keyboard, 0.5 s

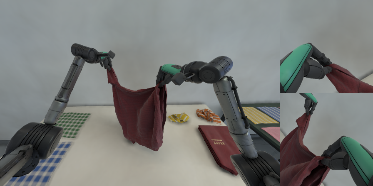R 94 192 398, -23 86 45, -44 -50 75, 0, tips 15 42 125, 22 55 127, 2 50 126, -13 47 122, -27 49 109. L -190 168 582, 4 86 51, -6 51 -86, 0, tips 14 -39 124, 23 -52 126, 5 -52 126, -12 -46 122, -27 -48 109. Base. Head 0 31. Camera 1536, 0 52 85, 100 0 0

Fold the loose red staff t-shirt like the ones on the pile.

R> d53 r68 w52 i13 e9 j6 L> a2 r89 s21 i14 e2 l1
